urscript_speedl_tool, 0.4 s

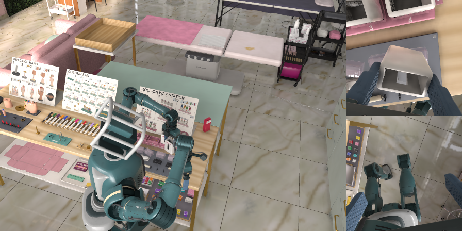R 78 1077 894, 0 100 0, 21 0 -98, 110. L 31 1329 1371, 0 100 0, 74 1 -68, 63. Base. Camera 1466, 2 63 77, 100 -4 0

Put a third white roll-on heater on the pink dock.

speedl(in_tool([0.000, 0.000, 0.000, 0.00, 0.00, 0.00]), a=5) # right
rq_move(0) # right
speedl(in_tool([0.000, 0.000, 0.000, 0.00, 0.00, 0.00]), a=5) # left
rq_move(129) # left
set_base([-0.088, 0.057, 0.419])
